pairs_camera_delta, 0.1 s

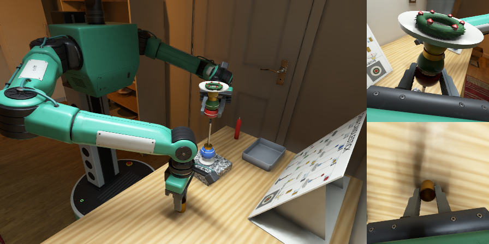R -9 239 631, -3 88 47, -37 43 -82, 28. L 92 -33 697, -27 70 -66, -96 -15 23, 45. Base. Camera 541, 2 -88 -48

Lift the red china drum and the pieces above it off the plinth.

R: position x=+0 y=+2 z=+2 rotation rx=+0.1 ry=-0.1 rz=+0.2 grip=-28 | L: position x=+1 y=-1 z=+0 rotation rx=-0.1 ry=+0.0 rz=+0.0 grip=-10 | base forward=+0 left=+0 turn_left=+0.0
